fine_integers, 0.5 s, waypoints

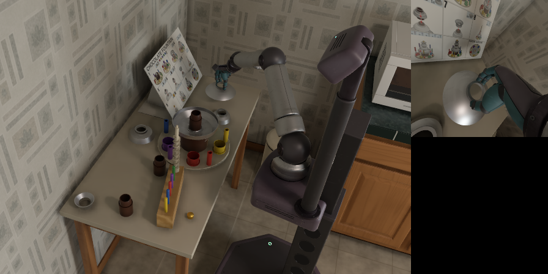R 568 -507 108, -1 0 -100, 76 -65 0, 49, tips 15 14 124, 24 78 125, 6 78 125, -10 41 57, -22 41 52. Base. Camera -116 1192 1398, 30 -68 -67, -89 -46 7
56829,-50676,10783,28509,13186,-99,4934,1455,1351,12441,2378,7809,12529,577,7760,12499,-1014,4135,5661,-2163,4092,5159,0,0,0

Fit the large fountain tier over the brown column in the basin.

55608,-39917,18584,27683,14797,-91,3434,1679,4277,11827,2192,6163,12229,584,6330,12103,-1014,4335,5561,-2163,4192,5059,2,-4,0
